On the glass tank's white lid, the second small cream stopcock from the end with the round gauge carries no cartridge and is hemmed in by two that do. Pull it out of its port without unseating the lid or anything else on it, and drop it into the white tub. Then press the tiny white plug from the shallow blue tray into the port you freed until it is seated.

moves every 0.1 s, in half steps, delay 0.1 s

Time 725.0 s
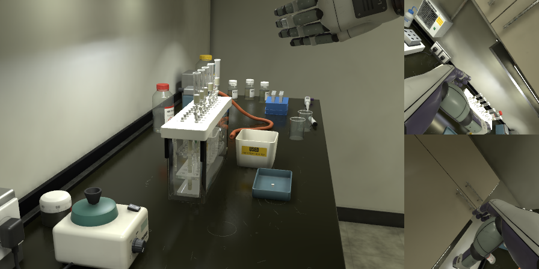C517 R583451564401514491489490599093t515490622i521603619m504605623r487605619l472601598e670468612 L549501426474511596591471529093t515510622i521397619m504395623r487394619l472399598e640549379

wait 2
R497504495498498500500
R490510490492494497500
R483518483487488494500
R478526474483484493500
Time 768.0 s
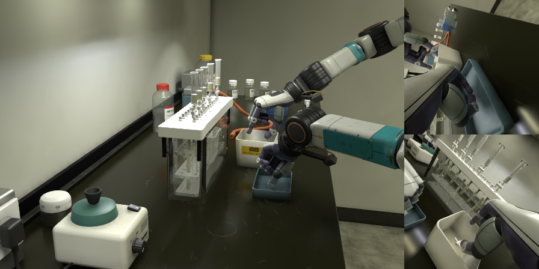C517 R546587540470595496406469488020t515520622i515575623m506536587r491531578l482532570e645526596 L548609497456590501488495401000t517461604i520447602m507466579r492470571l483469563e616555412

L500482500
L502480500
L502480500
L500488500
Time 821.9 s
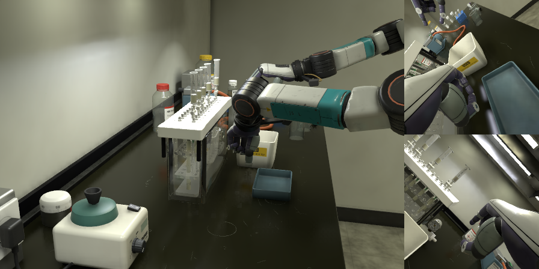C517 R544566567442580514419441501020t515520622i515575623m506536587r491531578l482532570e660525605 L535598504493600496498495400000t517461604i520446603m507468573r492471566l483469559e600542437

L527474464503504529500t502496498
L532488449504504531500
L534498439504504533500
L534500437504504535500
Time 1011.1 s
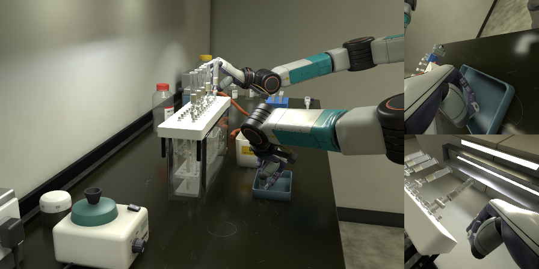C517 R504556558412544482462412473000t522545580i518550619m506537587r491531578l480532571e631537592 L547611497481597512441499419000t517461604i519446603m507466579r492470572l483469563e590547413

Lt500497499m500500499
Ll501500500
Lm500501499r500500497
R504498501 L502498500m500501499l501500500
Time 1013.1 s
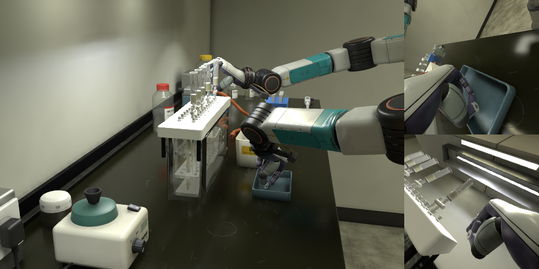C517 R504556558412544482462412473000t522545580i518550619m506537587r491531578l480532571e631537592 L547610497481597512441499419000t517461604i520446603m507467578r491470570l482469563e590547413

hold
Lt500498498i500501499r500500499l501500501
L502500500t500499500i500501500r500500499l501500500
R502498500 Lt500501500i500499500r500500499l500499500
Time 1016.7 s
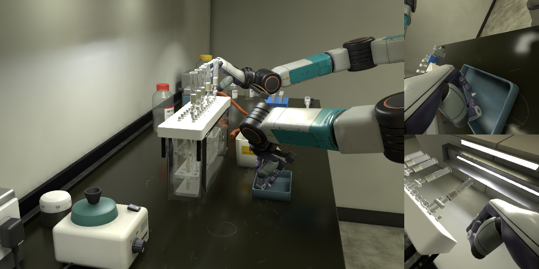C517 R504556558412544482462412473000t522545580i518550619m506537587r491531578l480532571e631537592 L547611498480597513440499420002t517467604i518438604m506464587r491468578l481468570e590547415

Li500504499
L500500498t500498500i500504499
Li501504499
Lt500497500i500504499
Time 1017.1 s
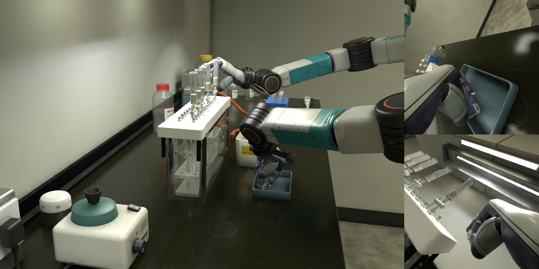C517 R504556558412544482462412473000t522545580i518550619m506537587r491531578l480532571e631537592 L547611498480597513440499420000t517463604i519443603m506464587r491468578l481468570e590547415

Lt500500499i500501500
Lt501499498i500502499m500500498r500501498l501500499
Lt501498497m500502496r500501496l502501496
Lt501497498i501504498m500502496
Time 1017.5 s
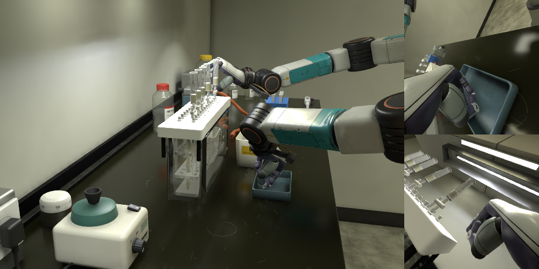C517 R504556558412544482462412473000t522545580i518550619m506537587r491531578l480532571e631537592 L547611498480597513440499420000t517462603i519445603m506464586r491468578l482468570e590547414

Lt500497499m500502496r500501496l502501496
Lm500502496r500501496l501501496
Lm500501496r500501496l501501496
Lt500497499m500501496r500501496l501500497
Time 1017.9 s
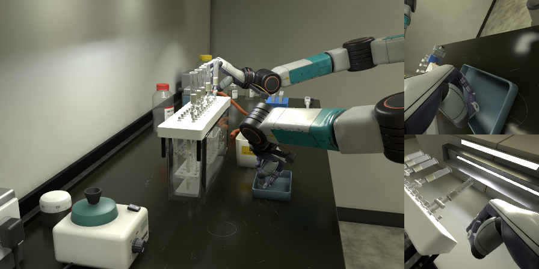C517 R504556558412544482462412473000t522545580i518550619m506537587r491531578l480532571e631537592 L547611498480597513440499420000t518461603i520446602m507466581r491470573l483469564e590546414

Lm500501496r500501496l501500497
R500500500 L500502500m500501496r500501496
R498500498
Lm500500497r500500496
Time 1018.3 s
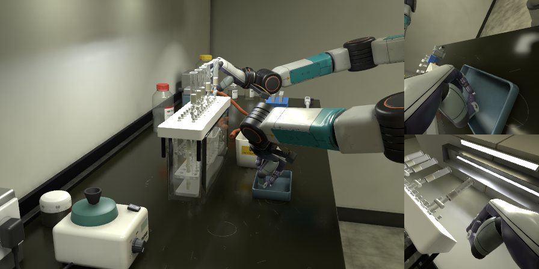C517 R504556558412544482462412473000t522545580i518550619m506537587r491531578l480532571e631537592 L547611498480597513440499420000t517461603i520446602m507468576r492471569l484470560e590546415

hold
L500500498
L500498498
L502496500
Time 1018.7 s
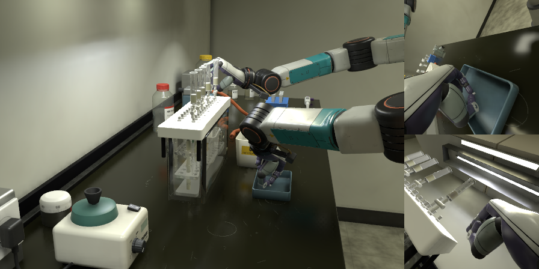C517 R504556558412544482462412473000t522545580i518550619m506537587r491531578l480532571e631537592 L547610498480597513440499420000t517461603i520446602m507468573r492471567l484470559e590546415

L502492502t501496498r500500497
L500490500
L500488500
L500490500
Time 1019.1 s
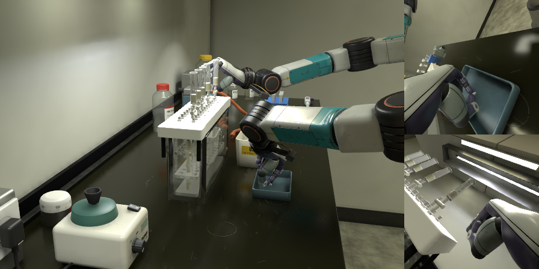C517 R504556558412544482462412473000t522545580i518550619m506537587r491531578l480532571e631537592 L547609498480597513440499420000t517461604i520447602m507468573r492471567l484470559e589546414

hold
hold
hold
R500498500 L502490500503498505500
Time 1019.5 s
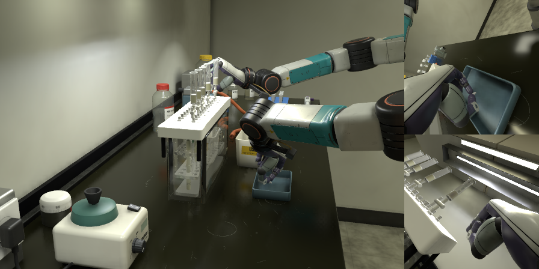C517 R504556558412544482462412473000t522545580i518550619m506537587r491531578l480532571e631538592 L547608498480597513440499420000t517461604i520447602m507468573r492471566l483470559e589546414

L502478498504496511500
L504466499507494516500
L502458498509492520500
L502450500510490524500e510474455
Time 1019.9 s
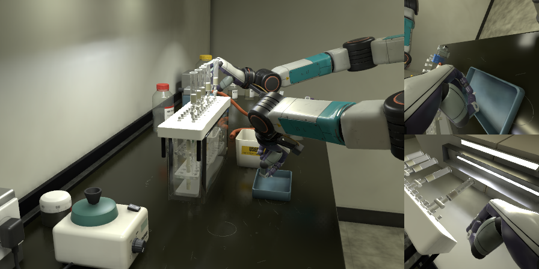C517 R504556558412544482462412473000t522545580i518550619m506537587r491531578l480532571e631537592 L547603498471594516443496418000t517461604i520447602m507468573r492471566l483470559e590544409

L501444504511488527500e510472457
L498444510513488529500e509476465
L493448515513488529500
L486448520513488529500
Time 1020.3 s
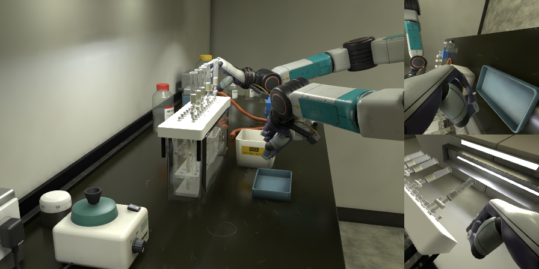C517 R504556558412544482462412473000t522545580i518550619m506537587r491531578l480532571e631537592 L546591500450584520452493413000t517461604i520447602m507468573r492471566l483470559e593539400

L485450524513488529500
L485450526513488529500
L485448524513488529500
L485448524513488529500
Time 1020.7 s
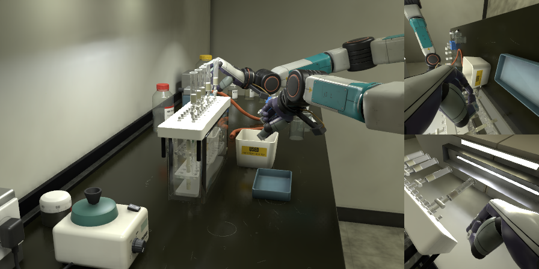C517 R504556558412544482462412473000t522545580i518550619m506537587r491531578l480532571e631537592 L541579505431569522463492408000t517461604i520447602m507468573r492471566l483470559e593536398

R500500500 L483452525513488529500
R500500502 L480454529513488531500t501495498
L480452529513488531500
L478456529513488529500
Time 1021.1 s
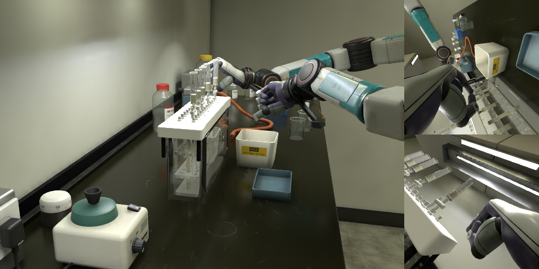C517 R504556558412544482462412473000t522545580i518550619m506537587r491531578l480532571e631537592 L537567511416550521473494404000t517461604i520447602m507468573r492471566l483470559e593541400

L476462530511488528500
R500500500 L470468531511486530500
R500500498 L467472535513486531500
L465478534511488528500
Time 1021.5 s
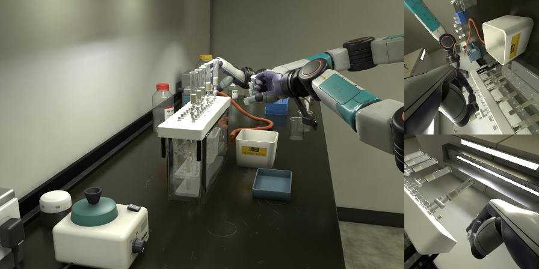C517 R504556558412544482462412473000t522545580i518550619m506537587r491531578l480532571e631537592 L530559518406529516483498401000t518461604i520446602m507468573r492471566l483470559e593550408

L466484532509490526500
L462490530507494518500
L460498527504498509500
L461500523
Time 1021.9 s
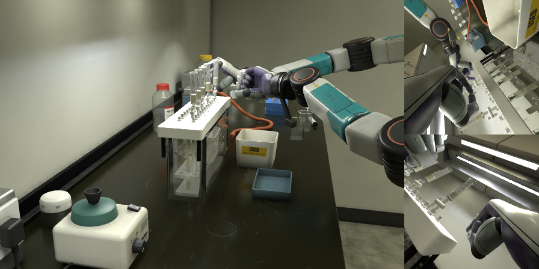C517 R504556558412544482462412473000t522545580i518550619m506537587r491531578l480532571e631537592 L521555524402513511489502401000t518461604i520446602m507468573r492471566l483470559e594559419

L464504518
L469504513
L476506508
L483506505
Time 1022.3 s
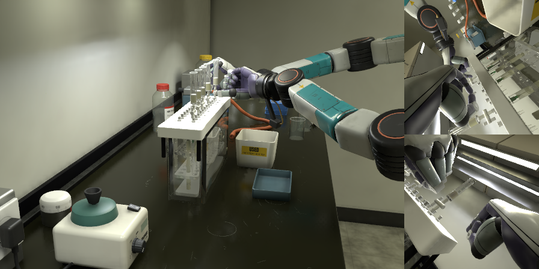C517 R504556558412544482462412473000t522545580i518550619m506537587r491531578l480532571e631537592 L514556528401512511489503401000t518461604i520446602m507468573r492471566l483470559e592558425

L487504504500498500500
hold
hold
R502498500 Lt501495496i500502499
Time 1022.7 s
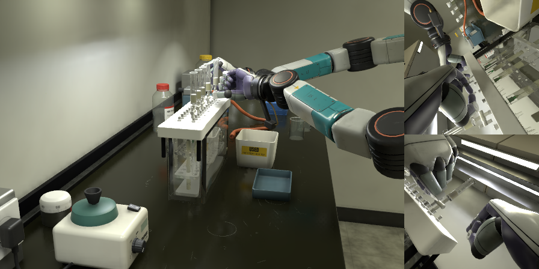C517 R504556558412544482462412473000t522545580i518550619m506537587r491531578l480532571e631537592 L511557529401512510490503401000t518461604i520446602m507468573r492471566l483470559e592558427

hold
hold
L500500500499500504500
R500500500500500502500 L500500500501500506500
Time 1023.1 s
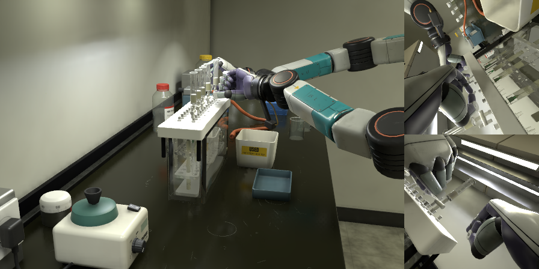C517 R504556558412544482462412473000t522545580i518550619m506537587r491531578l480532571e631537592 L511557529401512510490502401000t518460603i519446603m507468573r492471566l483470559e592558427

Re496496497 L500500500504500509500t501498499m500499501r499499499
R502502500500500502500e496490499 L502500500504500513500t500498499m500499502r499499500l500499503
R504498501497500504500e496488499 L502498500504500513500m500499503r500499501l500499504
Re496490499 L500500500504500513500i500502499m500500503r500500501
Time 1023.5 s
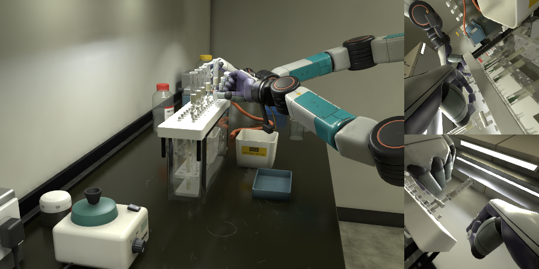C517 R505556559411542482463411474000t522545580i518550619m506537587r491531578l480532571e631536592 L512557529401504511489504401000t518460603i519446603m507467574r492470568l483469560e594562429

R498500498500500502500e489472496 L498500498504498513500m500500503r500500501l501500503
R500500498500500502500e485470493 L500502498504498511500
R502498500 L500500498502498509500
R502502500498500502500 L502502500502500509500
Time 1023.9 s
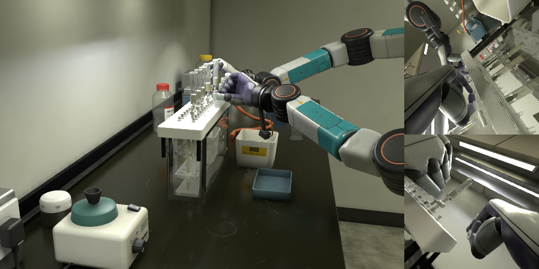C517 R504556558410540481465410475000t522545580i518550619m506537587r491531578l480532571e629532591 L511557529401496510490506401000t518460603i519446603m507467577r492470570l483469562e598568431

R502502502 L502500500503500507500
R502500500500500502500 L502500500501500504500
L502500500501500504500
L500500500
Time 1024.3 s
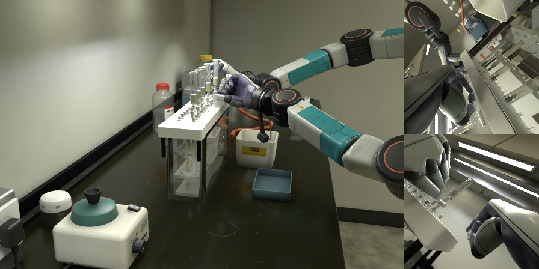C517 R504557558410539481466409476000t522545580i518550619m506537587r491531578l480532571e629532591 L511557529401491510490506401000t518460603i519446603m507467578r492470570l483469562e601572433

hold
L498500500
hold
L500500500
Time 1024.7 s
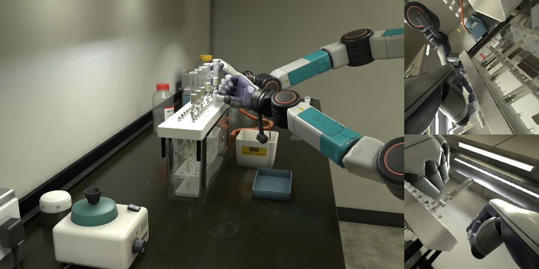C517 R504556558410539481466409476000t522545580i518550619m506537587r491531578l480532571e629532591 L511558529401490509490507401000t518460603i519446603m507467578r492470570l483469562e602573434

hold
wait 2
R520504502500516502500
R540506503500530502500
R550508503500532500500
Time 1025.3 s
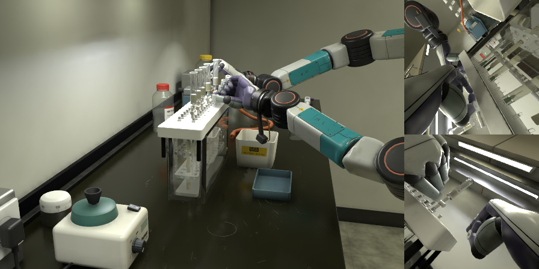C517 R506557559409538486465409478000t522545580i518550619m506537587r491531578l480532571e631534593 L510558529401490509490507401000t518460603i519446603m507467578r492470570l483469562e602573434

R548506503500534500500
R543510496502534500500 L502498498
R536514490502534500500
R534516492500536500500e495514493
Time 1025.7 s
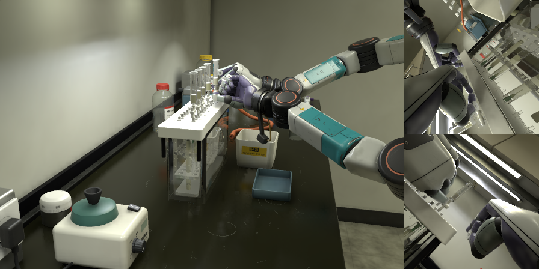C517 R516559559408538509461409487000t522545580i518550619m506537587r491531578l480532571e638539597 L511558528401490509490507401000t518460603i519446603m507467578r492470570l483469562e602573434

R532512492500532500500
R520506493502520498500
R507502497
hold
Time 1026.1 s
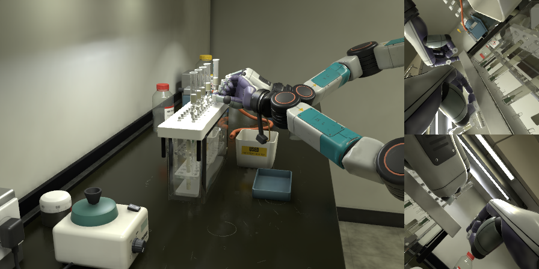C517 R522562559412539529458409496000t522545580i518550619m506537587r491531578l480532571e637542596 L511558529401490510490507401000t518460603i519446603m507467578r492470570l483469562e602573434

L502500500t500499499i501503498
R501498496 L502500498
L500498498498500502500
R500498500 L500498498495500503500
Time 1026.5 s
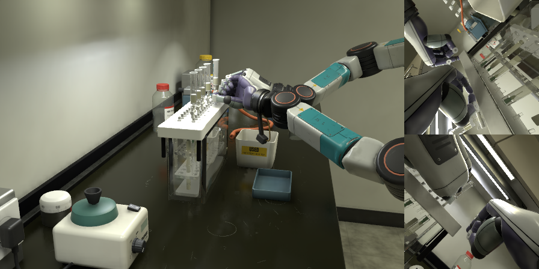C517 R522562558413539529458409496000t522545580i518550619m506537587r491531578l480532571e637542596 L511558529401490510490507401000t518461604i520446603m507467578r492470570l483469562e602573434

L502500498493500503500
L502500498494500501500
L502496498494500501500
L502500498494500501500
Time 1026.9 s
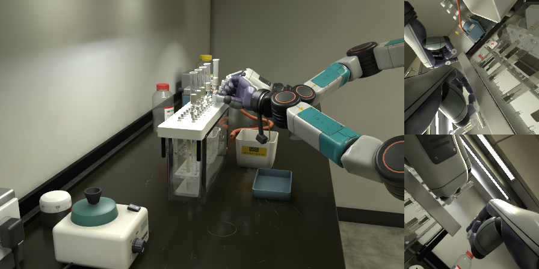C517 R523562559413539529458409496000t522545580i518550619m506537587r491531578l480532571e637542596 L511558529401489510490502401000t518461604i520447602m507467578r492470570l483469562e600572433

R498500498 L498500498496500501500
hold
L502498498
hold
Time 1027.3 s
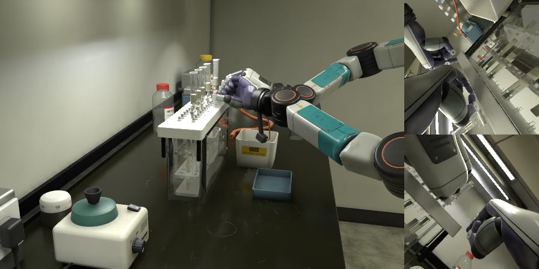C517 R522562558413539529458409496000t522545580i518550619m506537587r491531578l480532571e637542596 L511558529401489510490499401000t518461604i520447602m507467578r492470570l483469562e599570431

R498498500500498500500
R485492503500486502500
R473486511500472502500 L502498502
R469486515500466500500
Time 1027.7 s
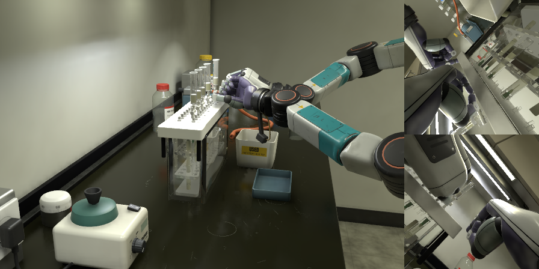C517 R521561558411538525459409494000t522545580i518550619m506537587r491531578l480532571e637542596 L511558528401489510490499401000t518461604i520447602m507467578r492470570l483469562e599570431

R465486512500466500500
R462488505498466500500
R462490497498468500500e478488486 L502498498
R458492496500468500500
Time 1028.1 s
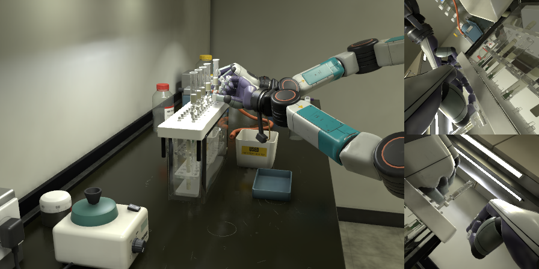C517 R513558560408538501462409484000t522545580i518550619m506537587r491531578l480532571e637539597 L511558529401489510490499401000t518461604i520447602m507467578r492470570l483469562e599570431

R460494497500470500500 L500500502
R478498500500482498500
R494496499
hold
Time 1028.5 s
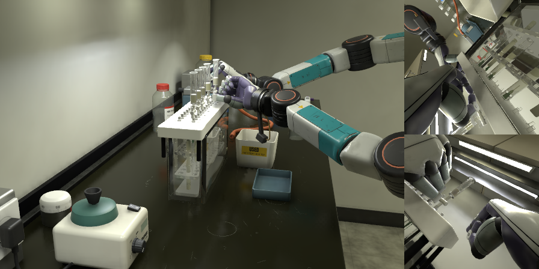C517 R505558559409539483465409476000t522545580i518550619m506537587r491531578l480532571e630536592 L511558529401489511489499401000t518461604i520447602m507467578r492470570l483469562e599570431

hold
L500500500
L500500498500498500500
hold
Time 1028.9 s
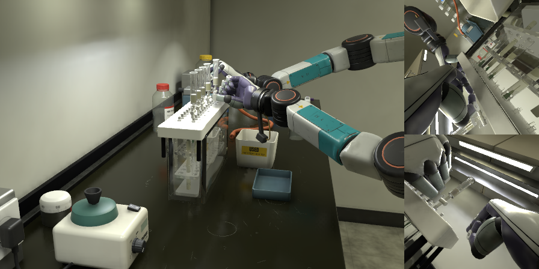C517 R505557559410539483465409476000t522545580i518550619m506537587r491531578l480532571e630536592 L511558529401489511489499401000t518461604i520447602m507467578r492470570l483469562e599570431

R500498498
R500498498
hold
R502498498
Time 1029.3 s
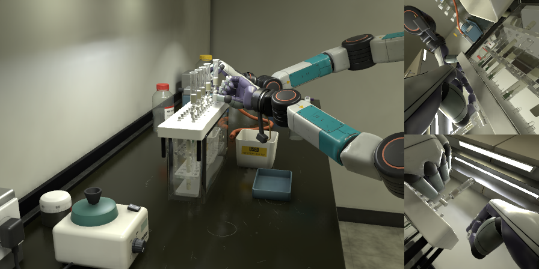C517 R505557558410539483465409476000t522545580i518550619m506537587r491531578l480532571e630536592 L511558529401489510490499400000t518461604i520447602m507467578r492470570l483469562e599570432

hold
hold
R500500500 L500496500500502498500
R498500498 L498496498502502498500
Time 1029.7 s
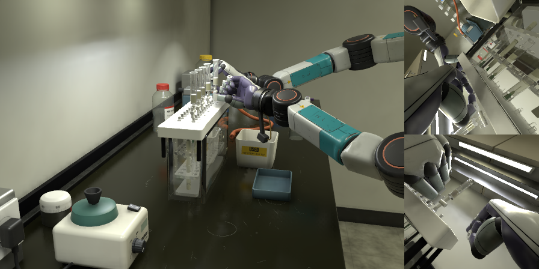C517 R505557559409539483465409476000t522545580i518550619m506537587r491531578l480532571e631536592 L511558529401489510490499401000t518461604i520447602m507467578r492470570l483469562e600570432

L500496498504500499500
L502500500506500499500
L502500502508500499500
L502500500507500497500
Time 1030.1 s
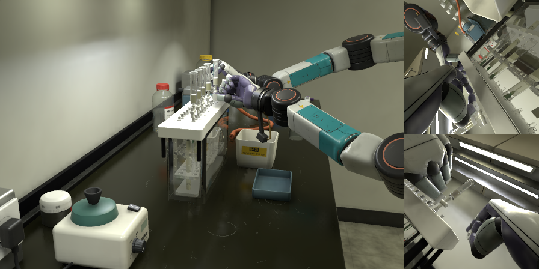C517 R505557558409539483465409476000t522545580i518550619m506537587r491531578l480532571e630536592 L511558529401490510489502401000t518461604i520447602m507467578r492470570l483469562e600571432

L504498501507500497500
L502496502
L502500502502500500500
R500500502 Lt501497499i500501500
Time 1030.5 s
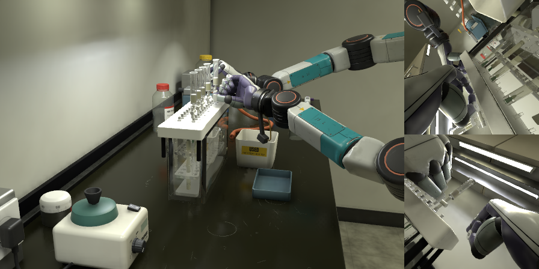C517 R505557558409539483465409476000t522545580i518550619m506537587r491531578l480532571e630536592 L511558529401491510489507401000t518461604i520447602m507467578r492470570l483469562e602573434

R500498500
hold
R502498500
hold
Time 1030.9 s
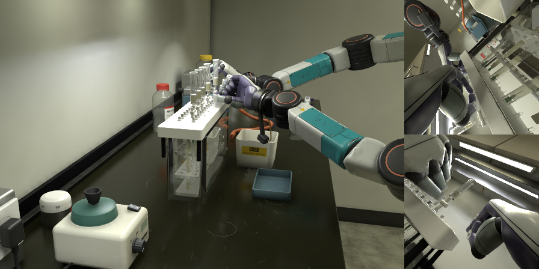C517 R505557558410539483466409476000t522545580i518550619m506537587r491531578l480532571e630536592 L511558529401490510490507401000t518460604i520446603m507467578r492470570l483469562e602573434

hold
hold
L500498500
hold
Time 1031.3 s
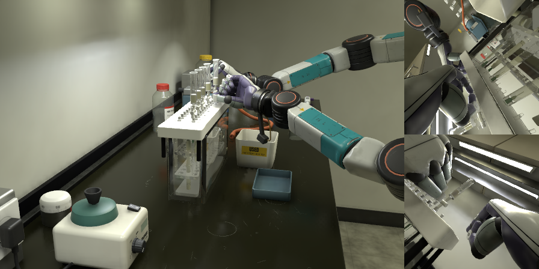C517 R505557558409539483465409476000t522545580i518550619m506537587r491531578l480532571e630536592 L511558529401490510489507401000t518460604i520446603m507467578r492470570l483469562e602573434

L500500500i500502498
L498500498
hold
hold
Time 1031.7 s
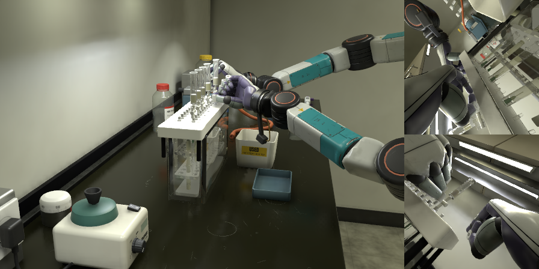C517 R505557558409539483465409476000t522545580i518550619m506537587r491531578l480532571e630536592 L511558529401490510489507401000t518460604i520446603m507467578r492470570l483469562e602573434

R500498500
hold
hold
hold
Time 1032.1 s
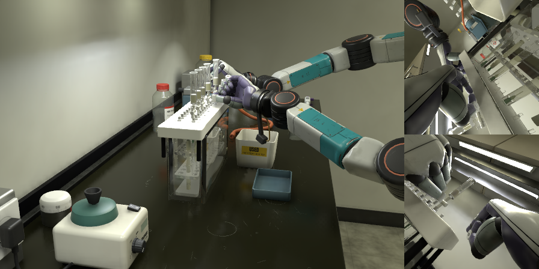C517 R505557558410539483465409476000t522545580i518550619m506537587r491531578l480532571e630536592 L511558529401490510489507401000t518460604i520446602m507467578r492470570l483469562e602573434

hold
L504496499
L502498498
R498500498 L499500496
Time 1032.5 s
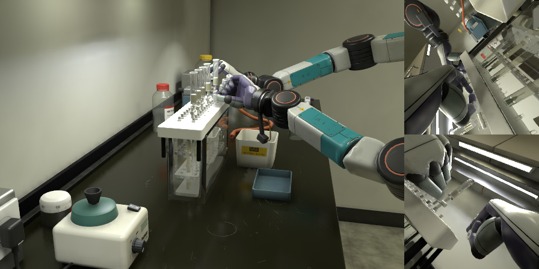C517 R505557558409539483465409476000t522545580i518550619m506537587r491531578l480532571e631536592 L511558529401490510489507401000t518460604i520446602m507467578r492470570l483469562e602573434

hold
hold
hold
hold
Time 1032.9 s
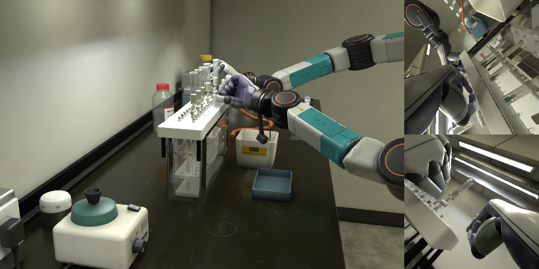C517 R505557558409539483465409476000t522545580i518550619m506537587r491531578l480532571e630536592 L511558529401490510490507401000t518460604i520446602m507467578r492470570l483469562e602573434

hold
hold
Lt499498498
hold
L504500503
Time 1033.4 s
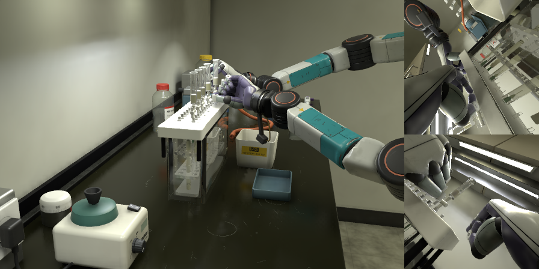C517 R505557558410539483465409476000t522545580i518550619m506537587r491531578l480532571e630536592 L511558529401490510490507401000t518461604i520446602m507467578r492470570l483469562e602573434

hold
hold
hold
R502498500
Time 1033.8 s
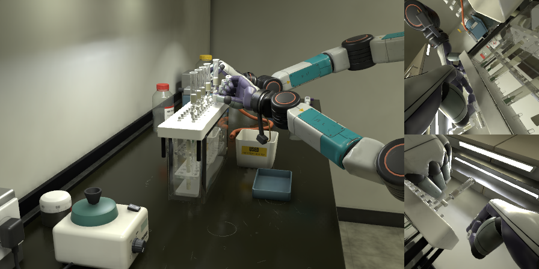C517 R505557558410539483465409476000t522545580i518550619m506537587r491531578l480532571e630536592 L511558529401490510490507401000t517461603i520446602m507467578r492470570l483469562e602573434

L502498500
L502502502
hold
L500502500
